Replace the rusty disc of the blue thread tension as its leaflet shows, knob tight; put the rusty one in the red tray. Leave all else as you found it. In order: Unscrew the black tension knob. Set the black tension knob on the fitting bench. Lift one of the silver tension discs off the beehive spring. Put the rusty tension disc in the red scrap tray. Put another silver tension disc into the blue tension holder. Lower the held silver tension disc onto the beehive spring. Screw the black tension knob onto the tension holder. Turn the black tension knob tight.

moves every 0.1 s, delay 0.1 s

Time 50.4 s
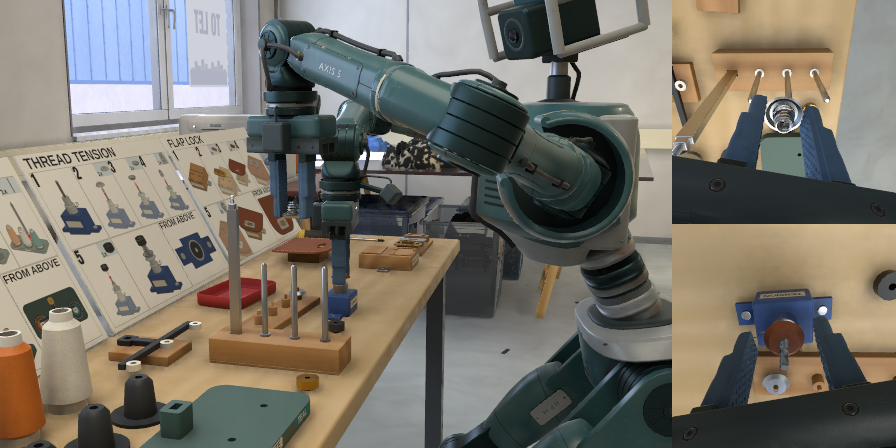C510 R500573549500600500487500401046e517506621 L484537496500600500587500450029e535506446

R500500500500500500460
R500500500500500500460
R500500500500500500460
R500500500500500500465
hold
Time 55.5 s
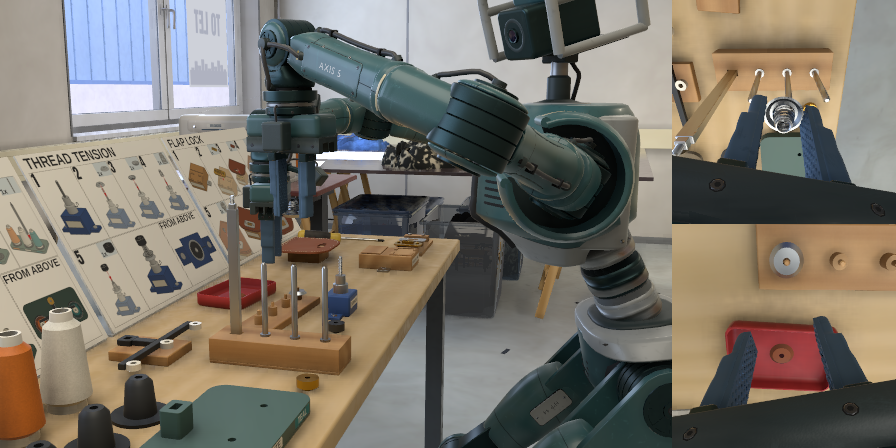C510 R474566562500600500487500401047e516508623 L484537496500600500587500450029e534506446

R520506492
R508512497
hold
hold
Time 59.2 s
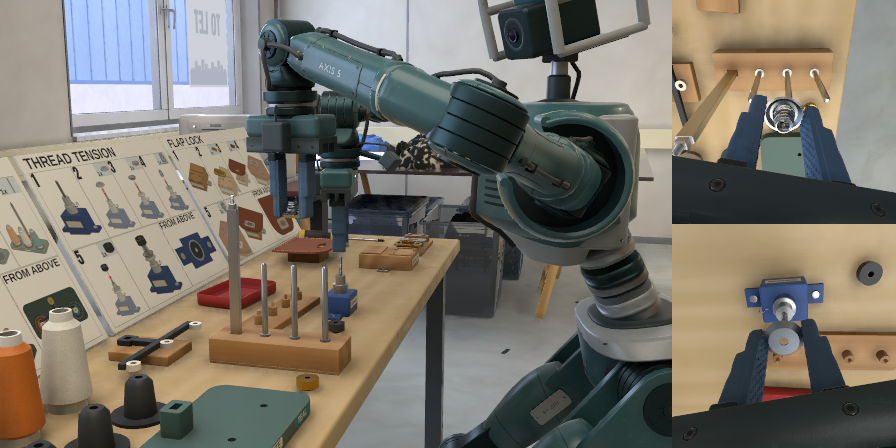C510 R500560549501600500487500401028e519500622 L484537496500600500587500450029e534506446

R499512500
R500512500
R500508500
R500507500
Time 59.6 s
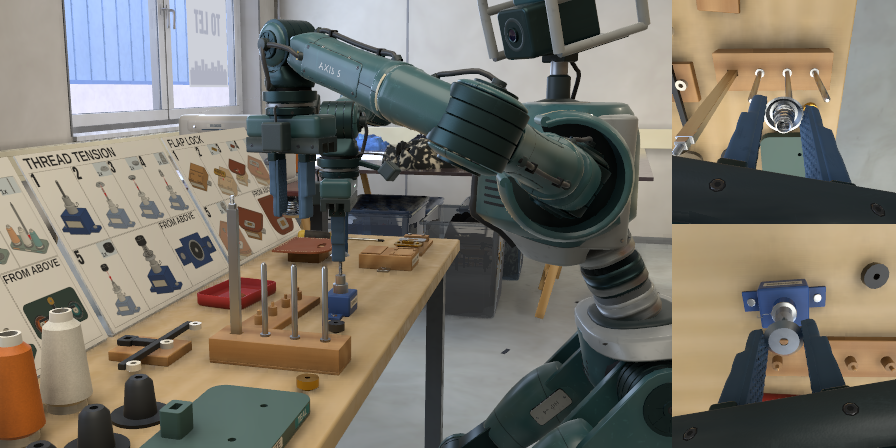C510 R500564549501600500487500401028e518502622 L484537496500600500587500450029e534506446

R500506500
R500504500
hold
hold
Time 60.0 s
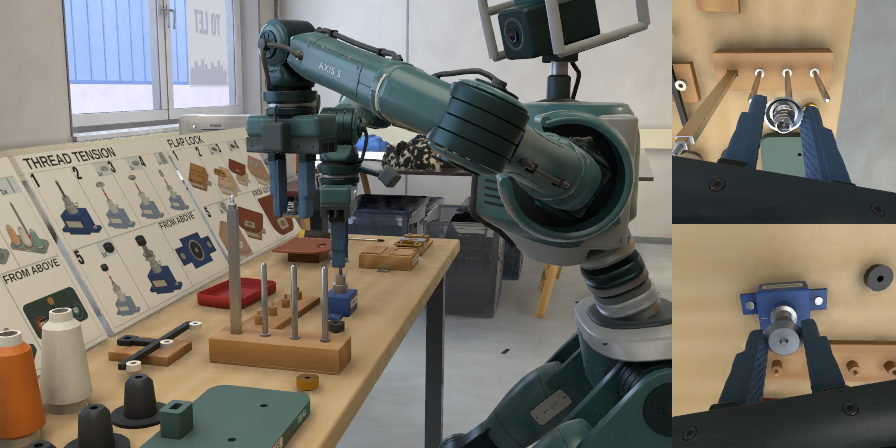C510 R500566549501600500487500401028e518503621 L484537496500600500587500450029e534506446

hold
R500508500
R500516500
R500516500
R500511500
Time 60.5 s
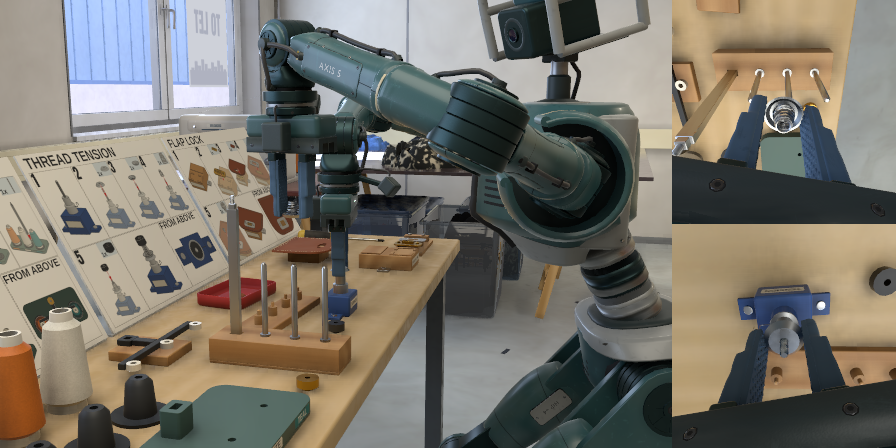C510 R500571549501600500487500401028e517505621 L484537496500600500587500450029e534506446

R500506500
hold
hold
R500500500500500500511
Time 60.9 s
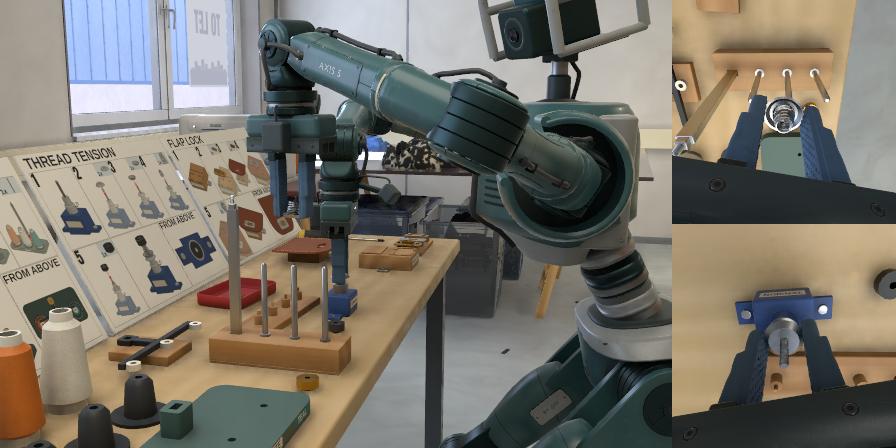C510 R500573549501600500487500401028e517506621 L484537496500600500587500450029e534506446

hold
hold
hold
R500494500
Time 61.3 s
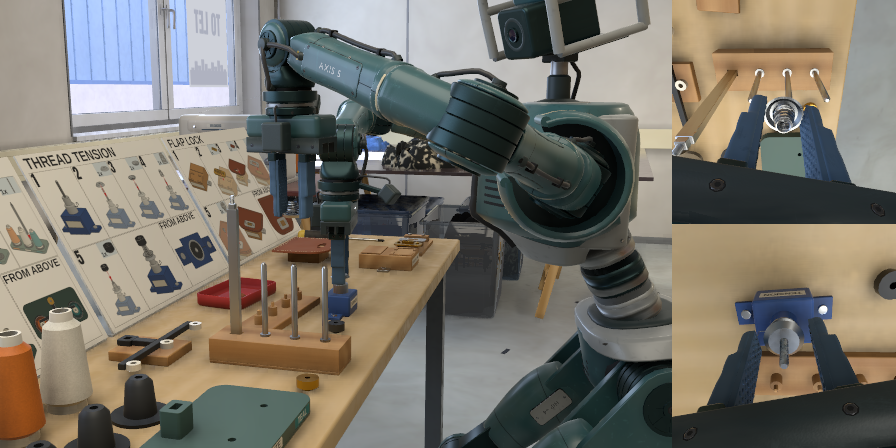C510 R500573549501600500487500401039e517506621 L484537496500600500587500450029e534506446

R500484500
R500476500
R500473500
R502475509500500500503 L501502505
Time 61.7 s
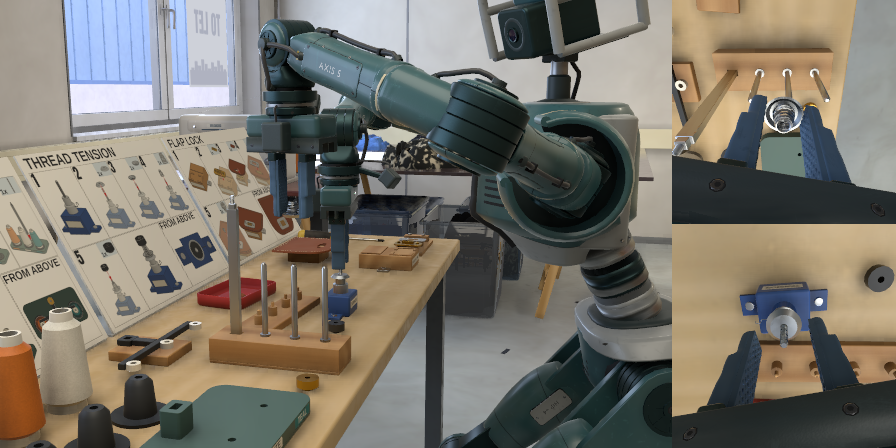C510 R500565549501600500487500401039e518503622 L484537496500600500587500450029e534506446

R506483523e506486523 L504505515
R509488536500500500505 L507508526
R511491543 L510512535
R512492546500500500504 L511514541e486493513
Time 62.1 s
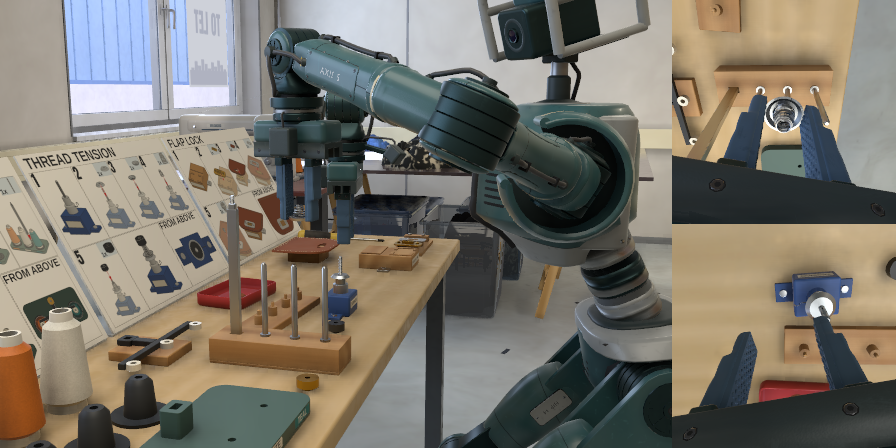C510 R503558560500600500487500401047e520498631 L486540504500600500587500450029e532506448

R512492547 L512514543e484492516
R513492548501500500503 L512514543e482492519
R512492547 L512515542e481494521
R511492546501500499504 L512515542e481494523
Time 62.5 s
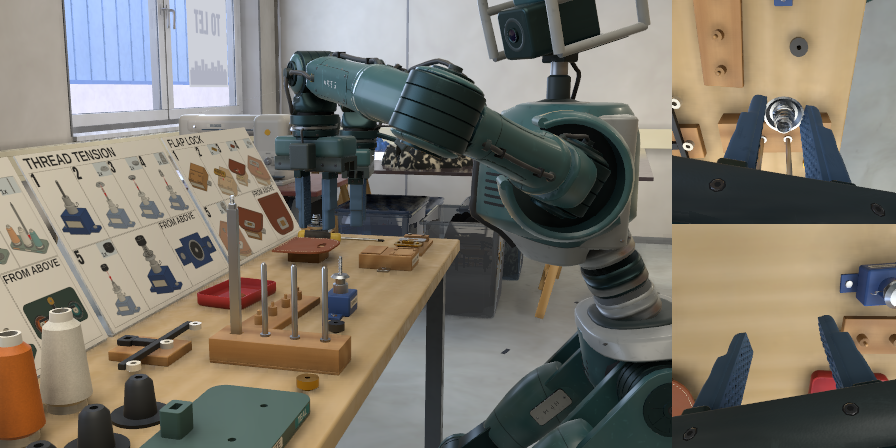C510 R509554581499600500487500401054e527496651 L491546523500600499587500450029e525502455

R511492545 L512515542
R510493539 L511514542
R508495528 L511513539
R505498517 L509513531
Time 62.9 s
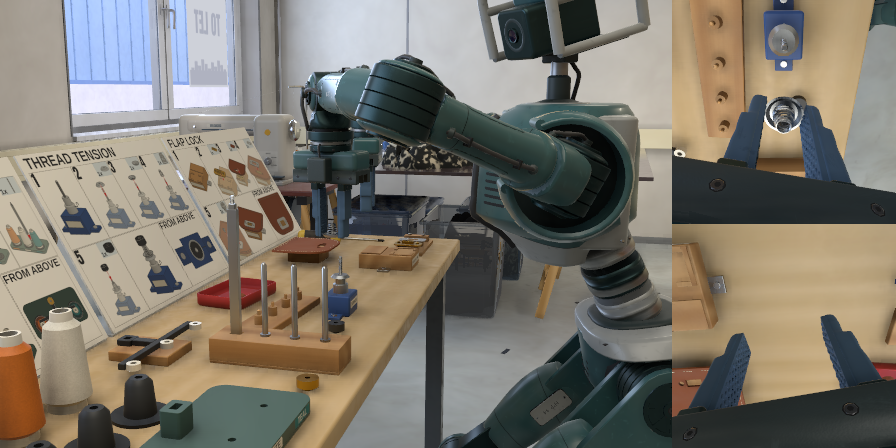C510 R514551599500600500487500401058e538497669 L497553542500600500587500450029e516500467

R502499507500500500500 L505514519
R500500501 L502511509
L501505503
hold
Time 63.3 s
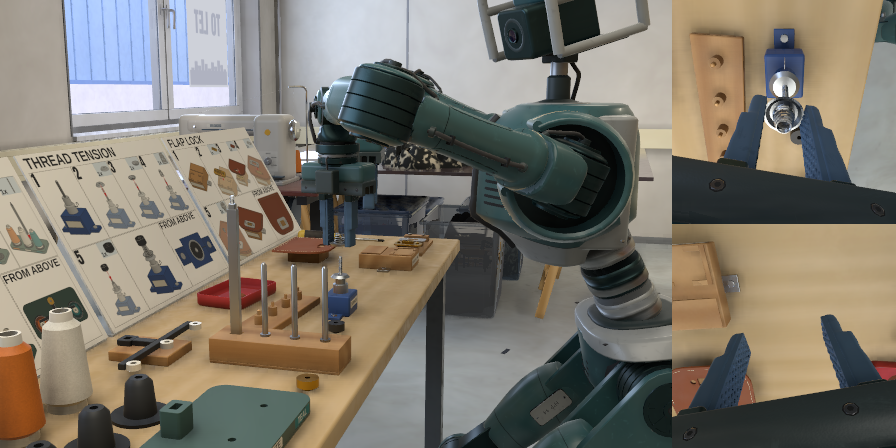C510 R515550602500600500487500401058e541498673 L499558549500600500587500450029e512501475

hold
hold
L500505500
L500510500
L500510500
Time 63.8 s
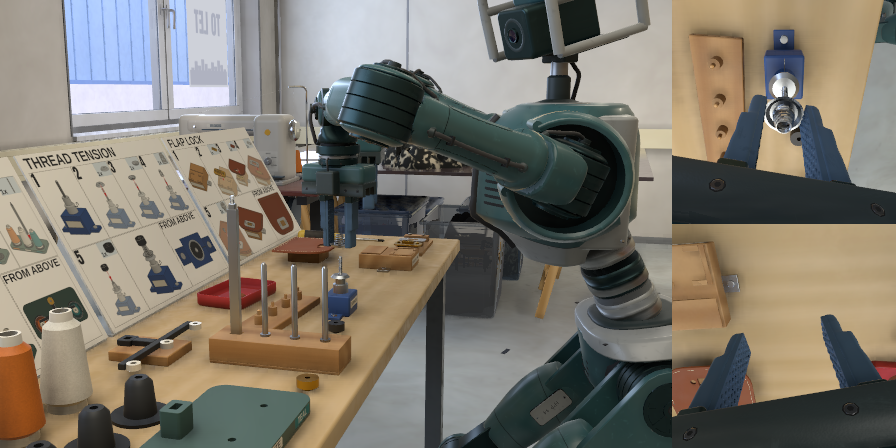C510 R515550602500600500487500401058e541498672 L499559549500600500587500450029e511501475

L500507500
L500506500
L500505500
L500503500
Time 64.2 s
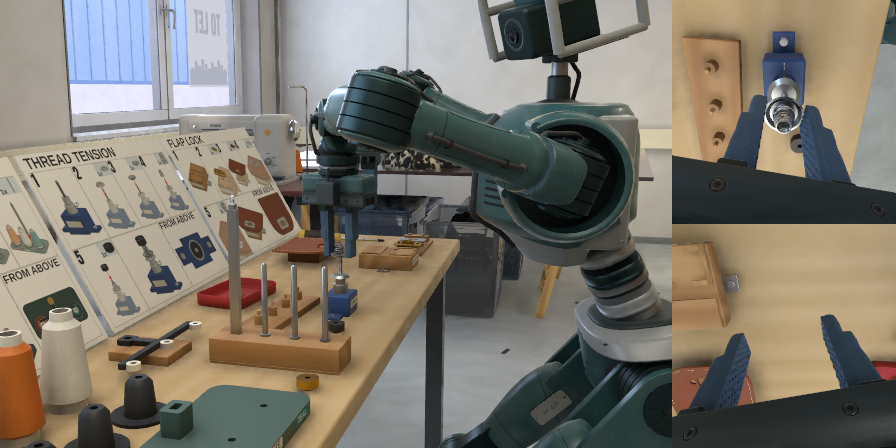C510 R515550602500600500487500401058e541498672 L499562549500600500587500450029e511503475

hold
hold
hold
L500508500e500500500
L500516500
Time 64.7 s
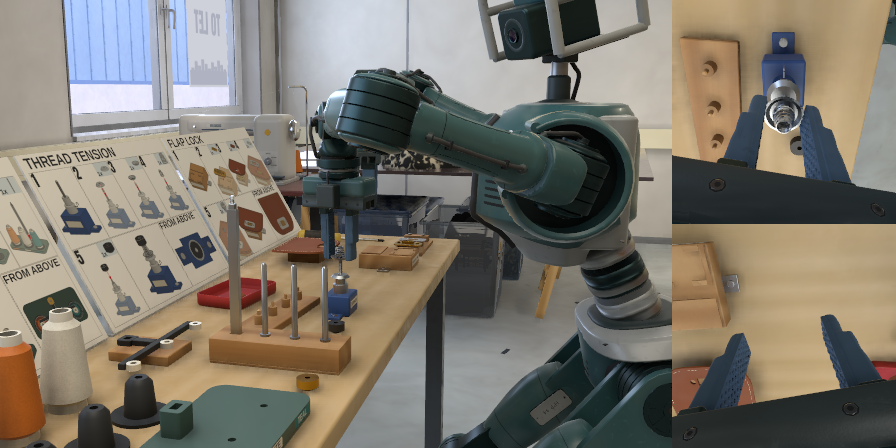C510 R515551602500600500487500401058e541498672 L499563549500600500586500450029e511503475

L500516499
L500510500
L500505500
hold
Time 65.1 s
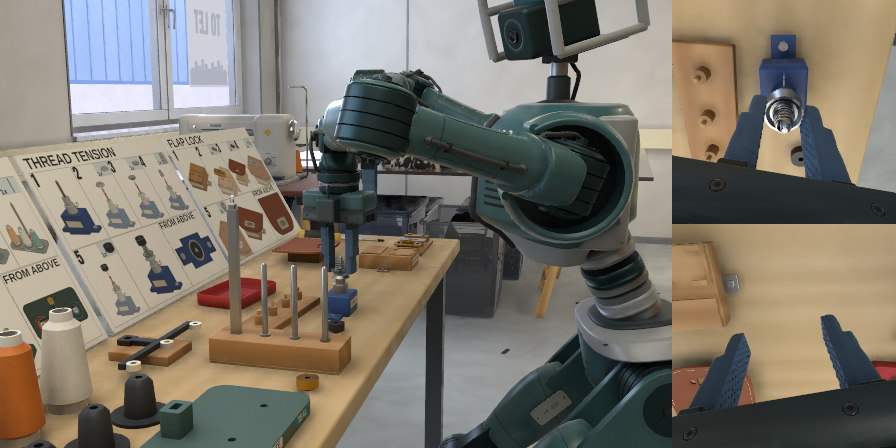C510 R515550602500600500487500401058e541498672 L499569549500600500586500450029e510505475

hold
hold
L500500500500500500511
hold
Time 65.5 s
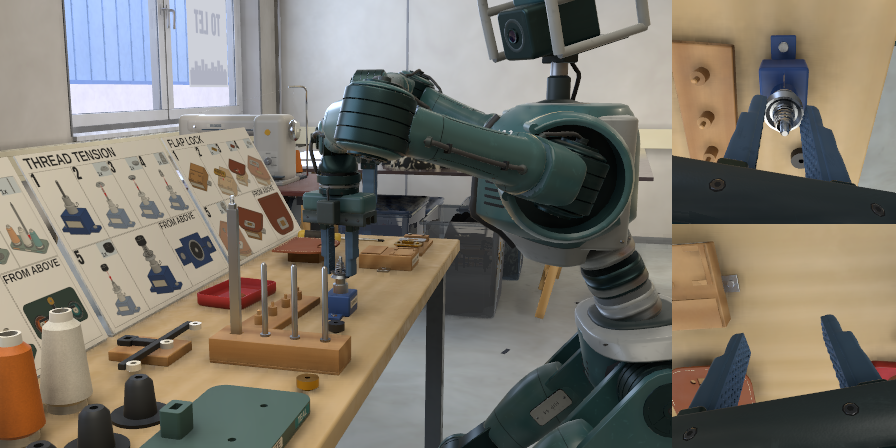C510 R515551602500600500487500401058e541498672 L499569549500600500586500450030e510505475

hold
hold
L500494500
L500484500
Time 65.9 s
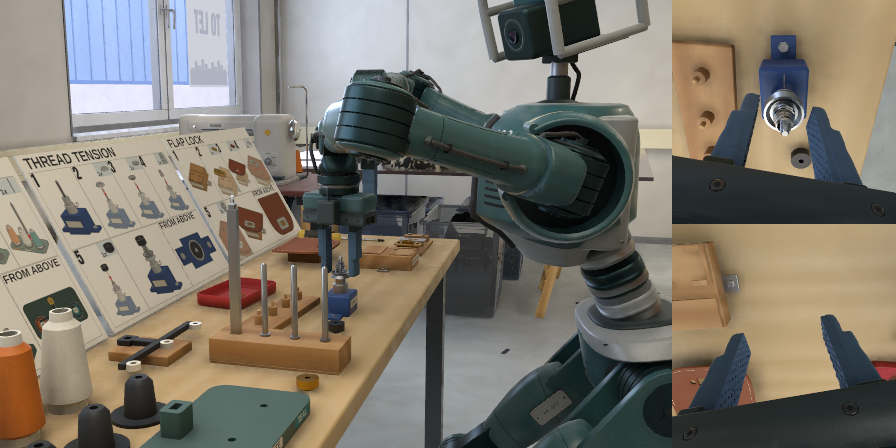C510 R515551602500600500487500401058e541498672 L499569549500600500586500450040e510505475

L500477496500500500504
L499476490
L498482479
L497492465
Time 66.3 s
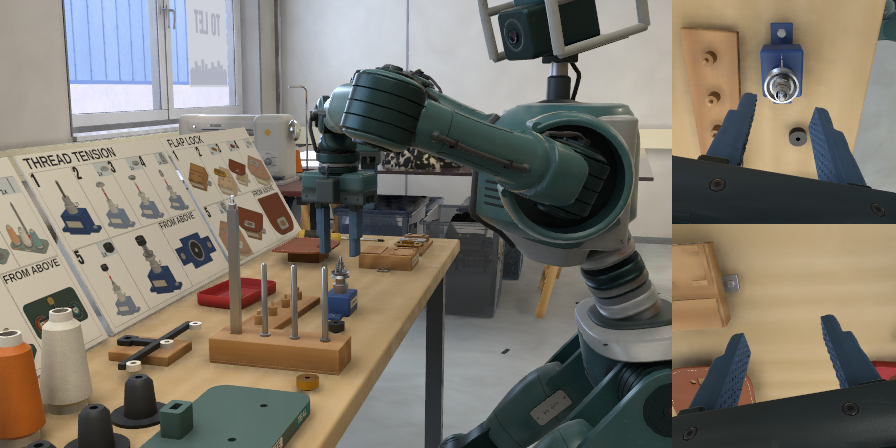C510 R515551602500600500487500401058e541498672 L499560546500600500586500450044e512502473

L497502457e523507464
L497510457
L497517466
L498526478
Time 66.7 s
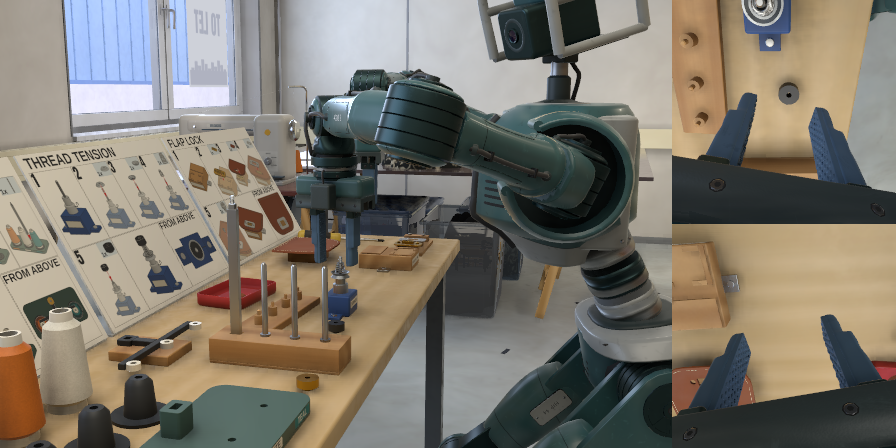C510 R515550602500600500487500401058e541498672 L497561528500600501586500450044e521505458

L500529488
L500525495
L500516499
L500507500
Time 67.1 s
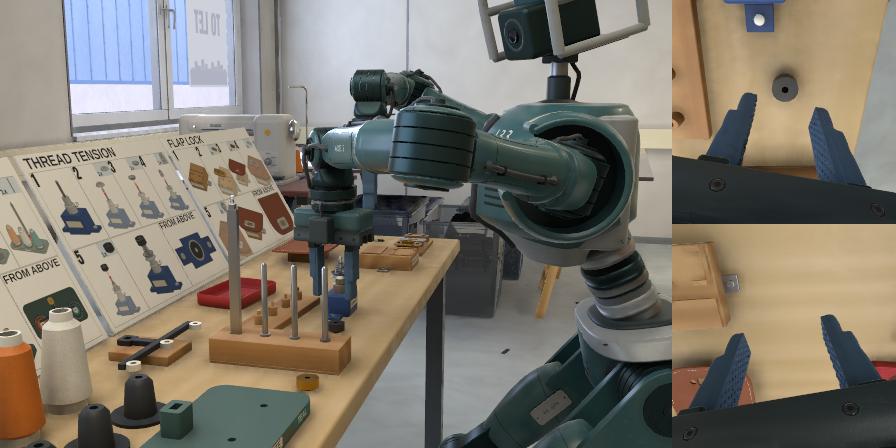C510 R515551602500600500487500401058e541498673 L497573523500600500586500450044e524512453

hold
hold
L501509501
L501518501
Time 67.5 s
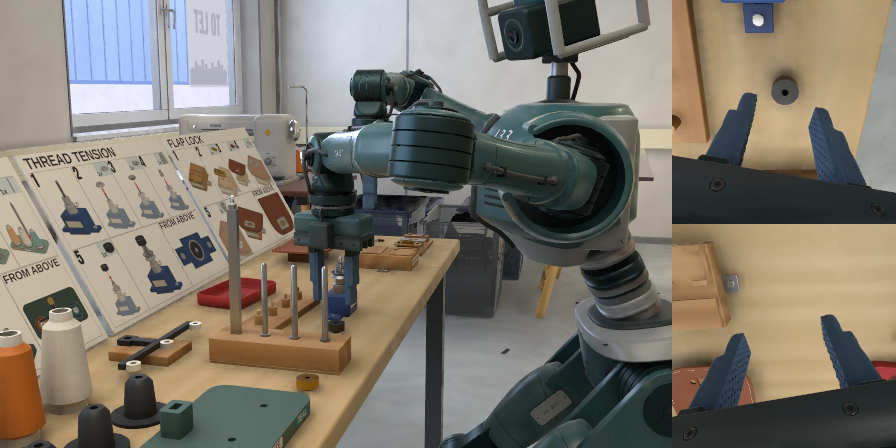C510 R515551602500600500487500401058e541498672 L497574523500600500586500450044e524512453

L501520500
L500519500e498503501
L500516500
L500511501
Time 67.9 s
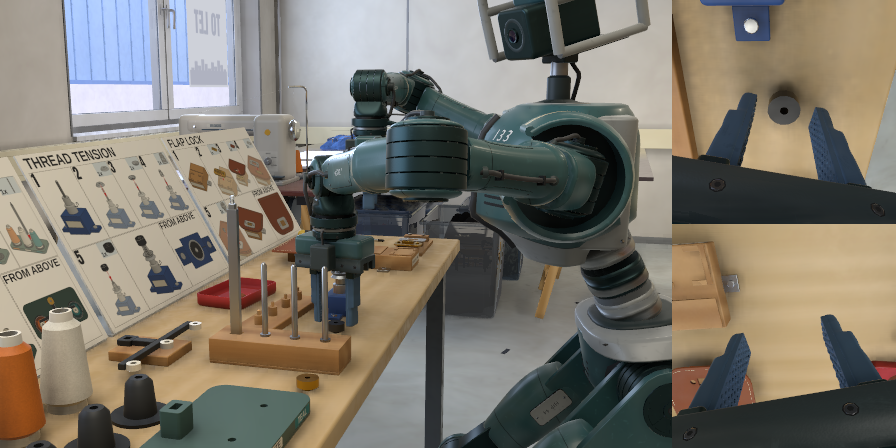C510 R515550602500600500487500401058e541498672 L497583524500600500586500450044e522515454

hold
L500502500
hold
hold
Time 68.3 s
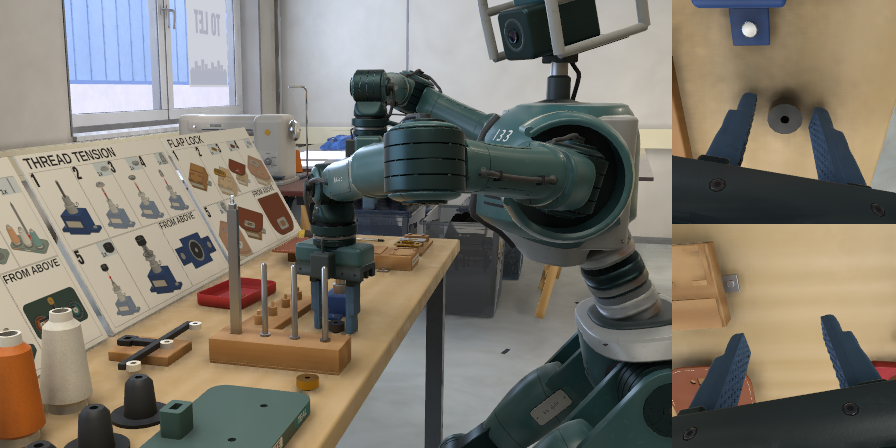C510 R515551602500600500487500401058e541498672 L497585524500600500586500450044e522516454

L500500500500500500460
L500499500500500500460
L500499500500500500461
L500500500
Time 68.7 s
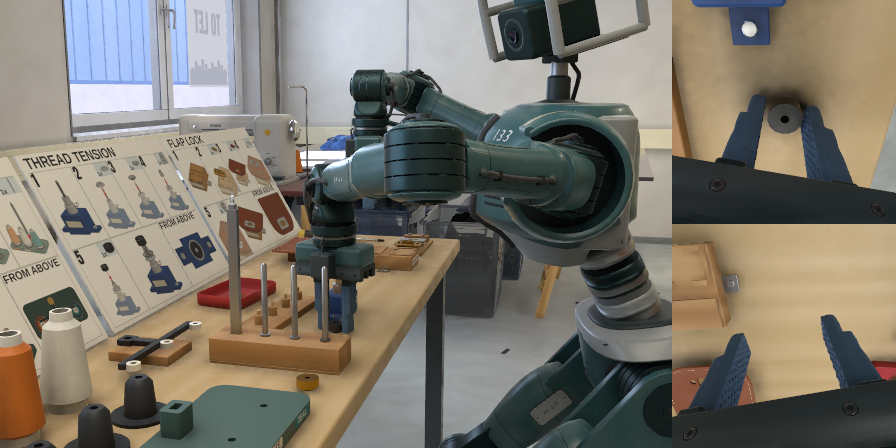C510 R515551602500600500487500401058e541498672 L497585524500600500586500450026e522516454

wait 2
L500499500
L500491500
L500481500
L500471500
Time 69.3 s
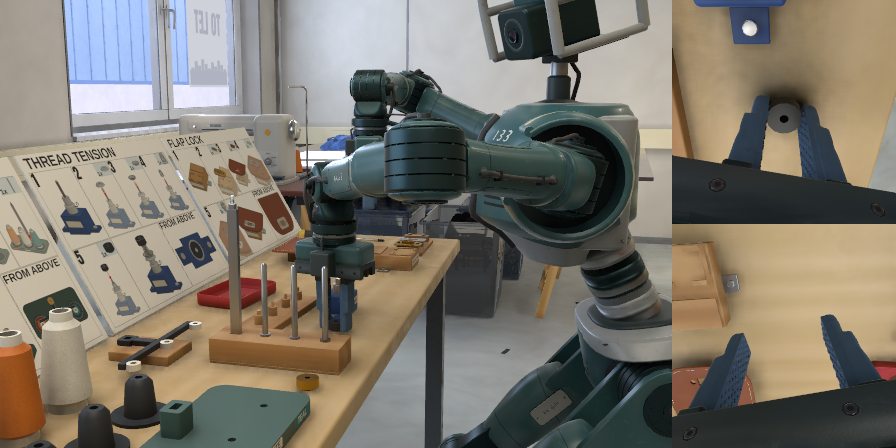C510 R515551602500600500487500401058e541498672 L497583524500600500586500450025e522515454

L500464501
L500459506
L500459513500499500500
L501467525500494500500e488478521
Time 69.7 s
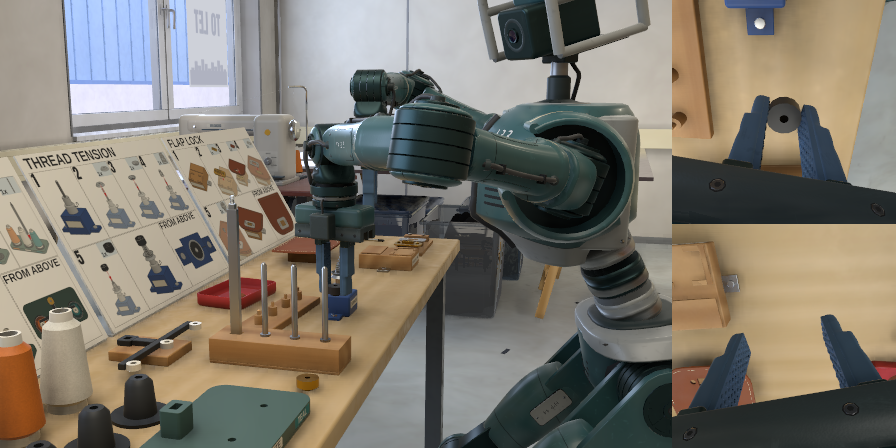C510 R515551602500600500487500401058e541498672 L497568525500600500586500450025e523510454

L502478534500488499500e483478529
L503489539500487499500
L503497540500488500500
L502500532500491500500
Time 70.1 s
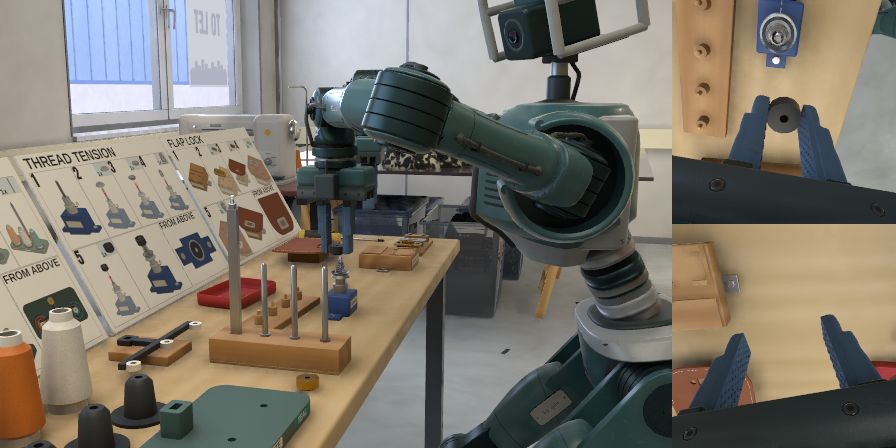C510 R515551602500600500487500401058e541498672 L498557538501600500593499463025e517501466

L501500522500493500500
L501500511
hold
hold
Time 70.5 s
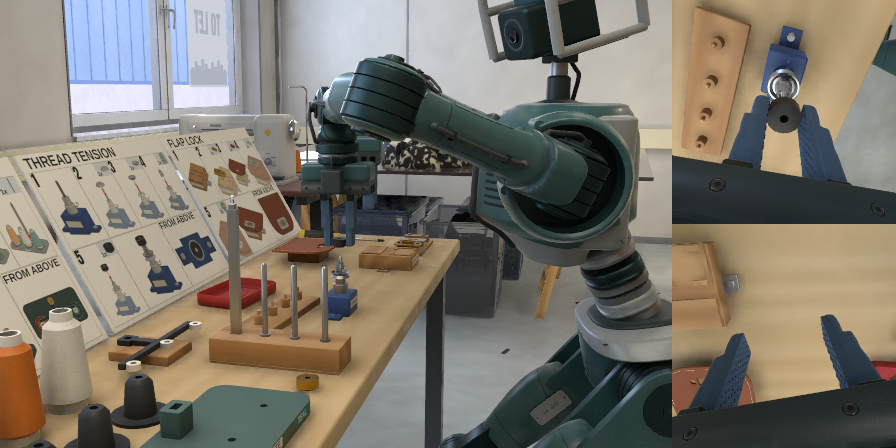C510 R515551602500600500487500401058e541498672 L499557549501600500596499473025e512499475

hold
hold
L500506500
L500511500
L500511500
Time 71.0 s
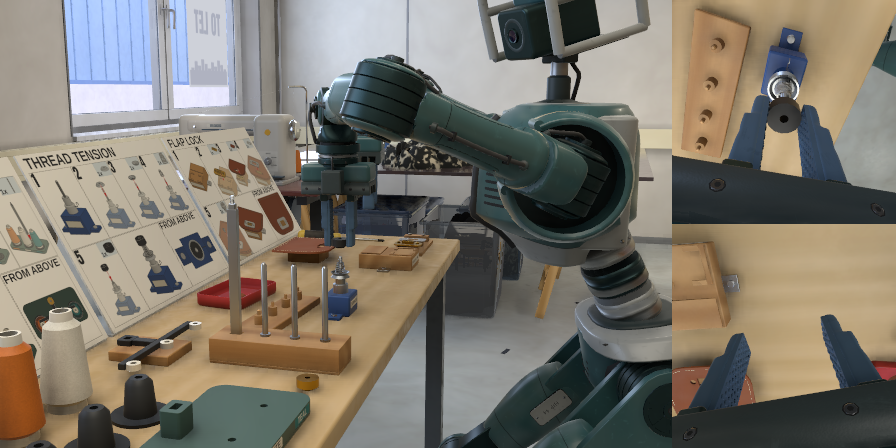C510 R515550602500600500487500401058e541498672 L499558549501600500596500472025e512500475

L500508500
L500507500
L500506500
hold
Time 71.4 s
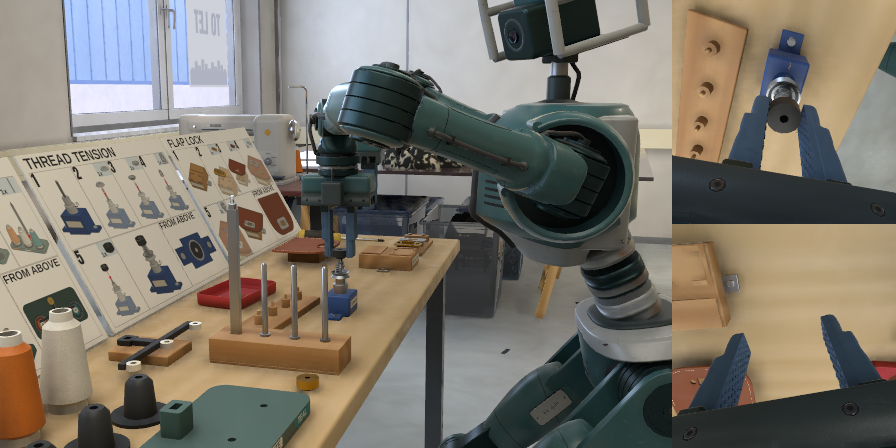C510 R515551602500600500487500401058e541498672 L499562549501600500596499472025e511502475

L499502499500500500500
hold
hold
L499502499500522500500
L499502499501545500500e498507499
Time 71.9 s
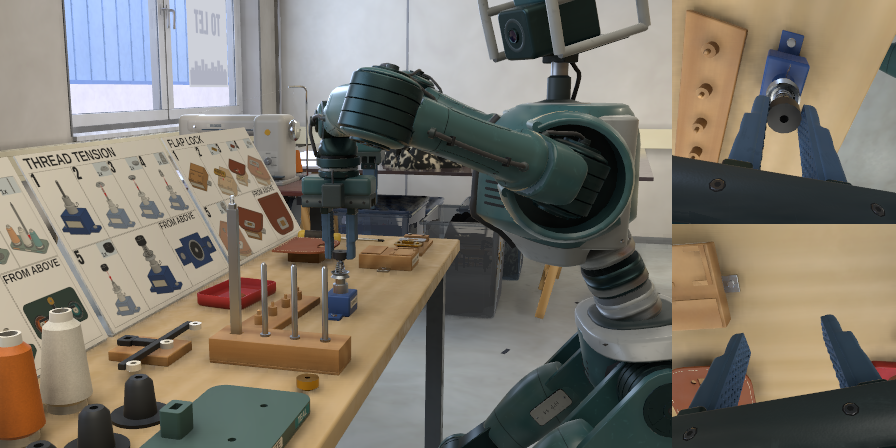C510 R515551602500600500487500401058e541498672 L499563549500600500595500468025e511502475

L499502499501553500500
L499502499501554500500
L499502499501554500500e498508500
L499502499501554501500
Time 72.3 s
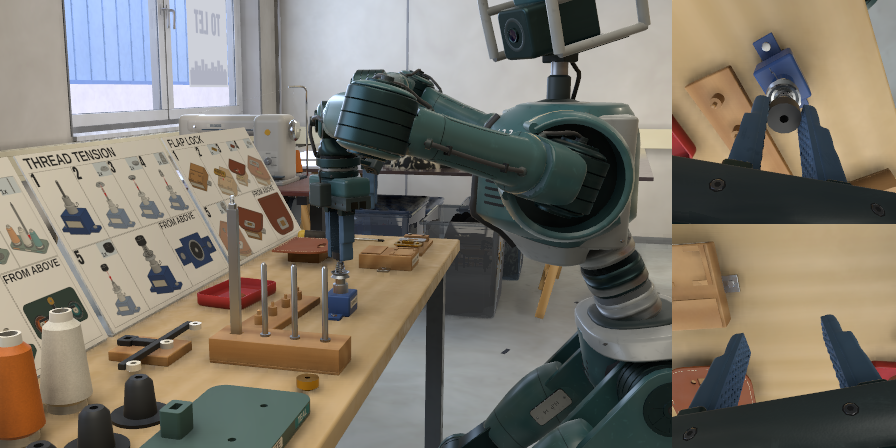C510 R515551602500600500487500401058e541498672 L499563549501600500544500410025e510505475

L499502499501554501500
L499502499501555500500e499506498
L499502499501554500500
L499502499501553500500
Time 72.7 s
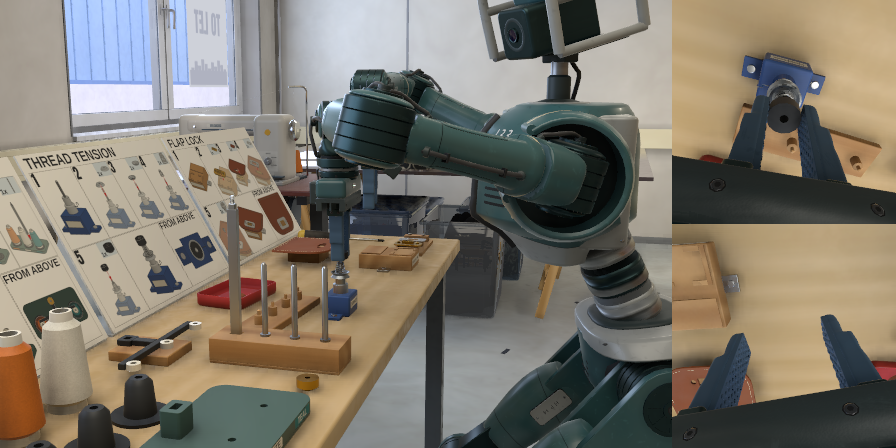C510 R515550602500600500487500401058e541498672 L499563549500600500465500406025e509508474

L499502499501553500500
L499502499501554500500e499507499
L499502499501554499500
L499502499501554499500
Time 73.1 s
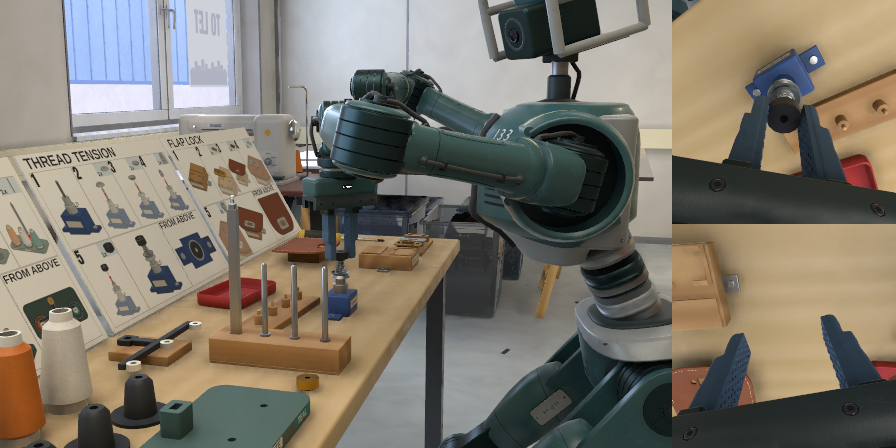C510 R515550602500600500487500401058e541498672 L499563549500600499408499460025e509511475

L499502499501554499500e500506497
L499502499501554499500
L499502499501553499500
L499502499501554499500
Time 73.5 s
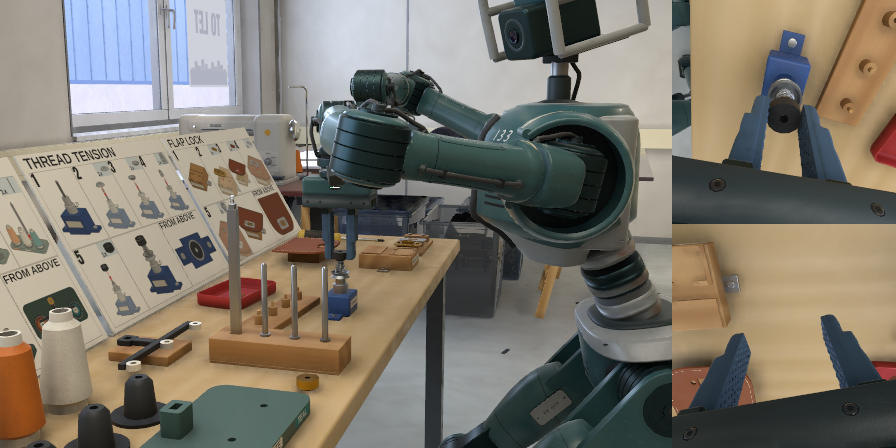C510 R515551602500600500487500401058e541498672 L499563549500600500408500539025e508513474

L499502499501555500500e500505498
L499502499501554500500
L499502499500553500500
L499502499501554500500
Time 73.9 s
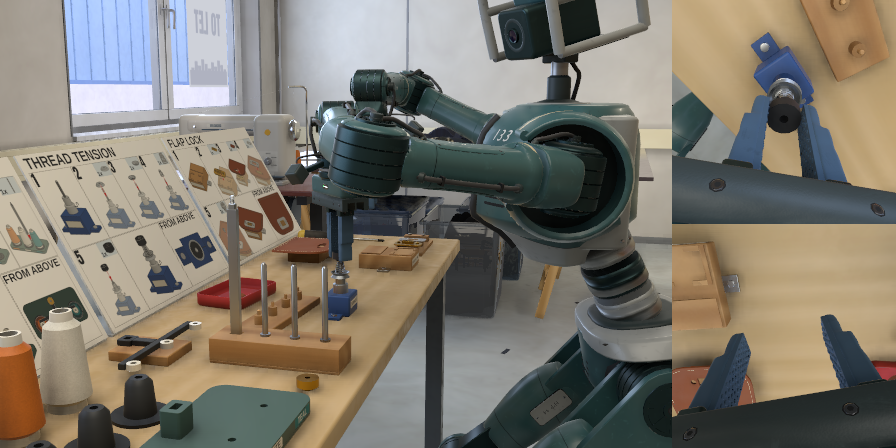C510 R515550602500600500487500401058e541498672 L499563549500600500465500594025e508516474

L499502499501554500500e500504499
L499502499501554500500
L499502499501554500500
L499502499501553500500
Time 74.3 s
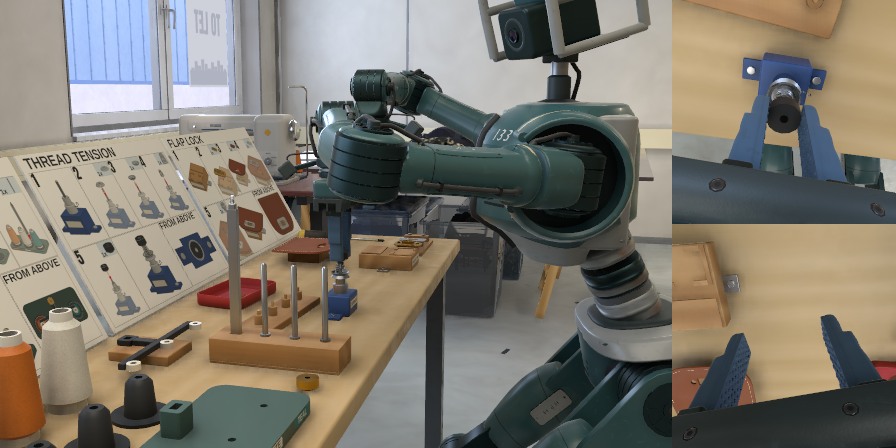C510 R515550602500600500487500401058e541498672 L500563549500600500544500590025e507518475

L499502499501552500500e500505499
L499502499501547500500
L499502499501531500500
L499502499501514499510
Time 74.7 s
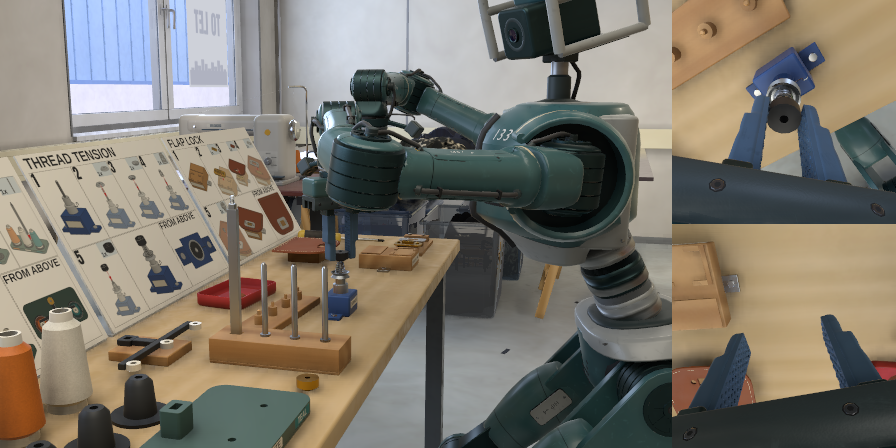C510 R515550602500600500487500401058e541498672 L499563549500600499592501539025e507520475

L499502499501505499500
hold
hold
L500500500500496500500
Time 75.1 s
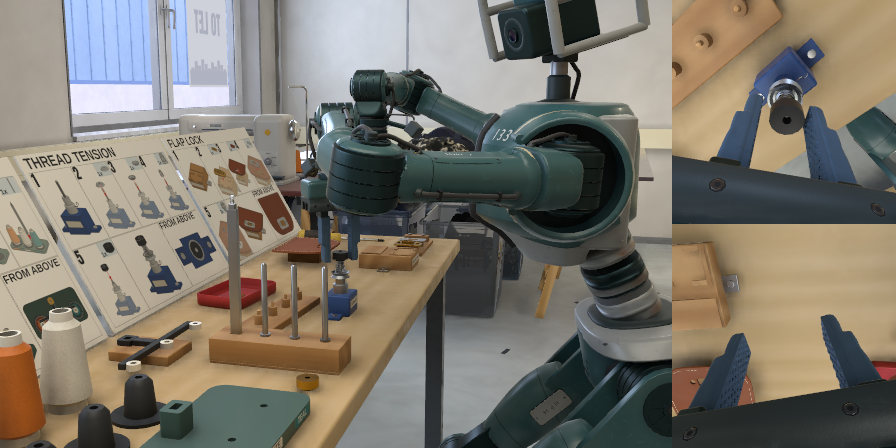C510 R515551602500600500487500401058e540498672 L499564549500600500595500532035e507521475

L500500500500477500500
L500500500499457500500e501492499
L500500500499447500500
L500499500499445500500
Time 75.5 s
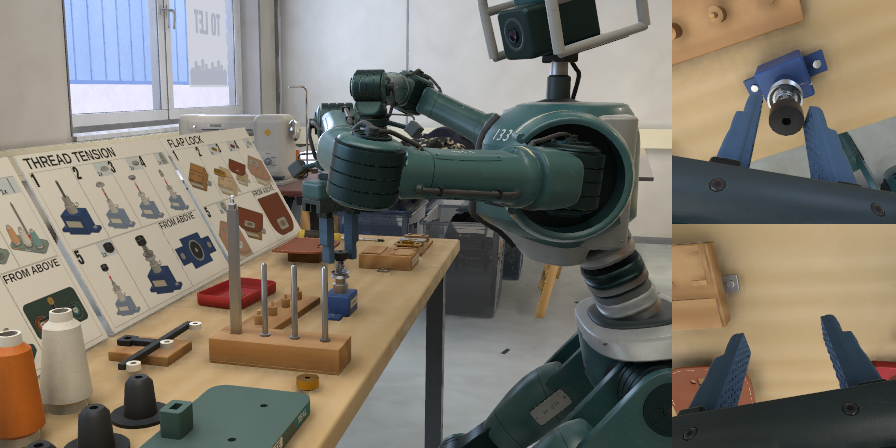C510 R515551602500600500487500401058e541498672 L499564549500600500572500569035e507520475

L500500500500445500500
L500500500500446500500
L500500500499445500500e501493500
L500500500499445500500
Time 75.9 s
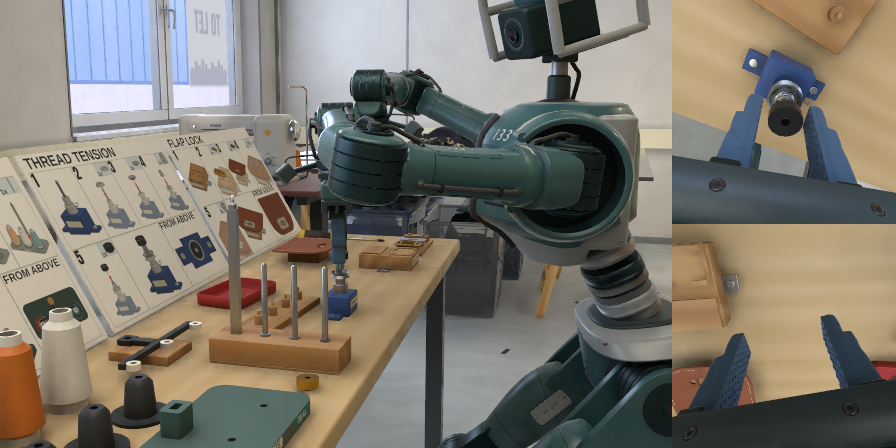C510 R515550602500600500487500401058e541498672 L499564549500600501497499600035e507518474

L500500500499445500500
L500500500499446500500e501494499
L500500500499446500500
L500500500500445500500
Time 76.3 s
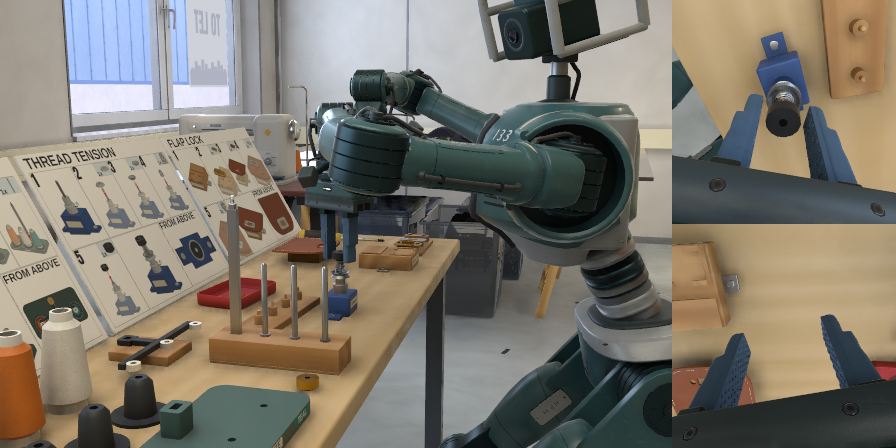C510 R515550602500600500487500401058e541498672 L499564549500600500424500565035e508515474

L500500500500445500500e502493499
L500500500499446500500
L500500501499445500500
L500500500500445500500
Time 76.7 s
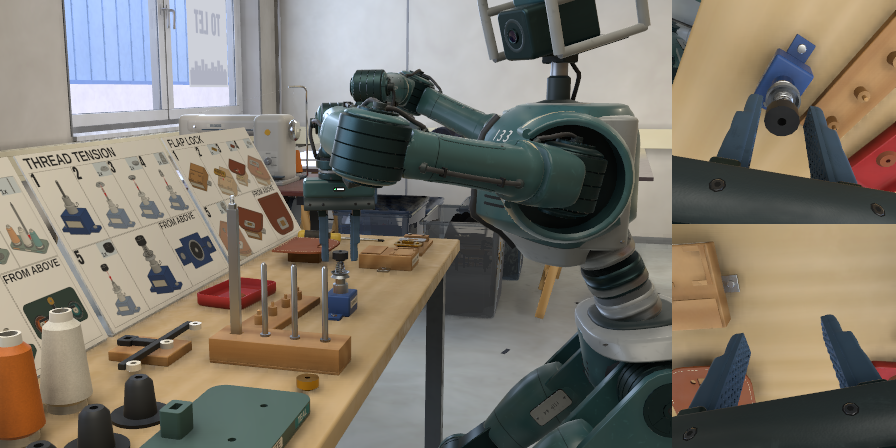C510 R515551602500600500487500401058e541498672 L499564549500600500401500487035e508513474

L500500500500446500500e502492499
L501500500500445499500
L500500500499445499500
L500500500499446500500
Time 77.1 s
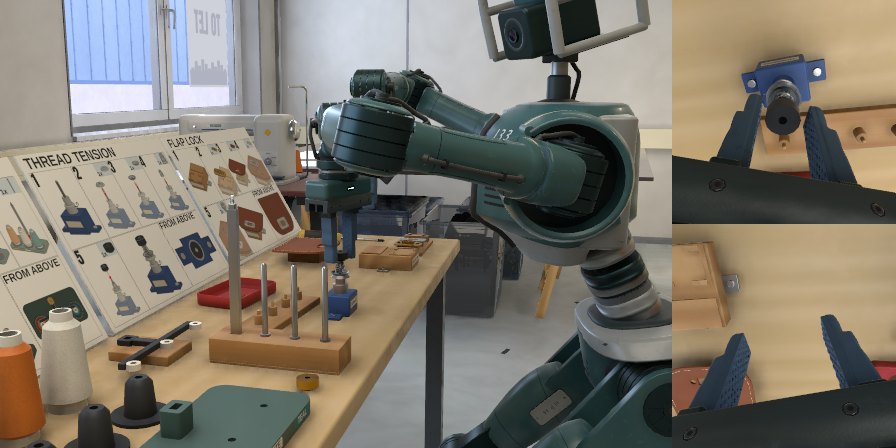C510 R515550602500600500487500401058e541498672 L499564549500600500443500418035e509510474

L500500500499446500500e502491500
L500500500500445500500
L500500500500446500500
L500500500499445500500e503490500
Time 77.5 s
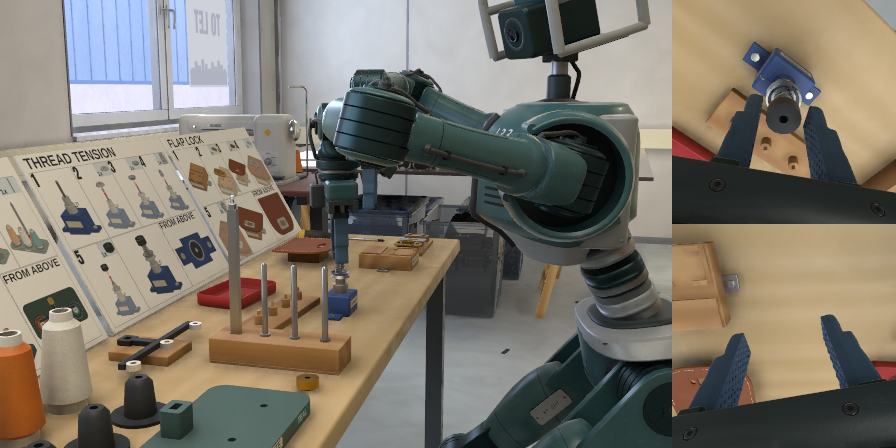C510 R515550602500600500487500401058e540498672 L499564549500600500523500403035e510507474

L500500500499445500500
L500499501499445500500
L500500500500446500500
L500500500500450500500
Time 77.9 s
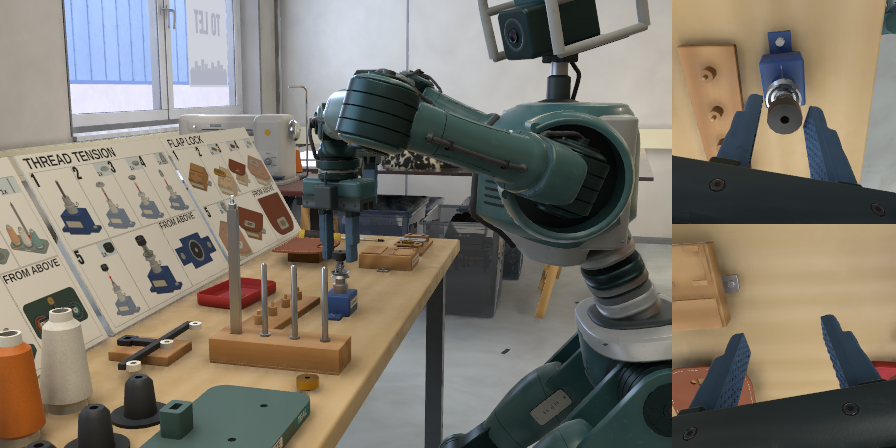C510 R515551602500600500487500401058e541498672 L499563549500600500587500451035e511503475

L500500500500468500500
L500500500
hold
L500500500500500500500
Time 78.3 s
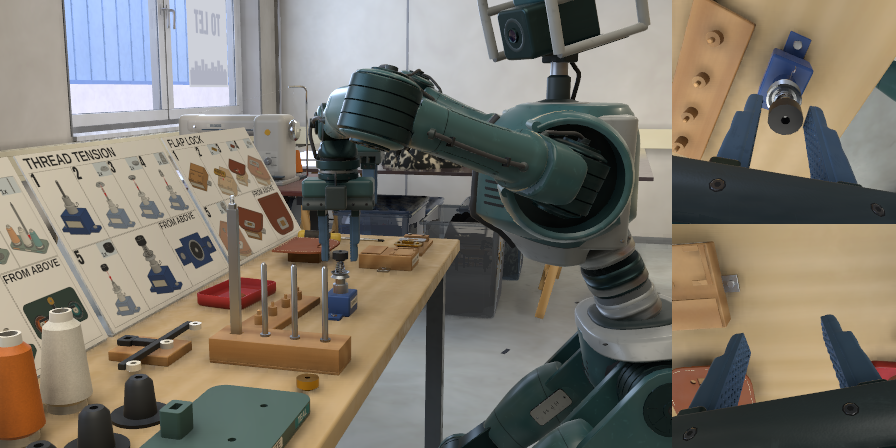C510 R515551602500600500487500401058e541498672 L499564549500600501599500487035e511502475

hold
L500500500500500500465
hold
hold
hold
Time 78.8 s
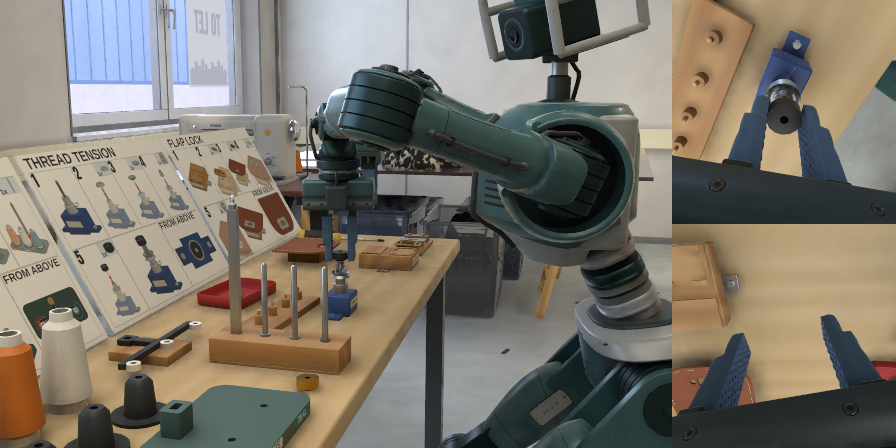C510 R515550602500600500487500401058e541498672 L499564549500600500599500488024e511502475

L499500500500504500500e501497501
L499500500500523500500e500499501
L499500500500544500500
L500500500501553500500
